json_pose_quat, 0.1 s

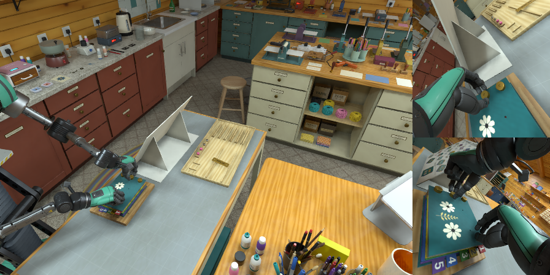R 517 75 82, 32 28 -91, 66 62 42, 2, tips 15 39 124, 23 56 126, 6 56 126, -10 40 66, -21 39 60. L 512 226 83, 0 1 -100, -19 -98 -1, 17, tips 16 -31 124, 24 -63 126, 7 -62 124, -10 -43 56, -22 -42 51. Base. Camera 988 -568 977, -12 78 -61, 99 16 1
{"right": {"position": [0.517, 0.075, 0.082], "rotation": [0.093, 0.389, 0.895, 0.197], "gripper": 0.002, "thumb": [0.015, 0.039, 0.124], "index": [0.023, 0.056, 0.126], "middle": [0.006, 0.056, 0.126], "ring": [-0.010, 0.040, 0.066], "little": [-0.021, 0.039, 0.060]}, "left": {"position": [0.512, 0.226, 0.083], "rotation": [0.007, -0.995, 0.095, 0.002], "gripper": 0.017, "thumb": [0.016, -0.031, 0.124], "index": [0.024, -0.063, 0.126], "middle": [0.007, -0.062, 0.124], "ring": [-0.010, -0.043, 0.056], "little": [-0.022, -0.042, 0.051]}, "base": [0.000, 0.000, 0.000]}

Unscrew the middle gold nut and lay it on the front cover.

{"right": {"position": [0.517, 0.074, 0.073], "rotation": [0.093, 0.390, 0.896, 0.191], "gripper": 0.016, "thumb": [0.014, 0.025, 0.127], "index": [0.023, 0.055, 0.125], "middle": [0.006, 0.055, 0.126], "ring": [-0.010, 0.041, 0.066]}, "left": {"position": [0.514, 0.228, 0.082], "rotation": [0.004, -0.939, 0.345, 0.005], "gripper": 0.019, "thumb": [0.016, -0.029, 0.124], "middle": [0.007, -0.062, 0.125], "ring": [-0.010, -0.042, 0.061], "little": [-0.021, -0.040, 0.056]}, "base": [0.000, 0.000, -0.001]}
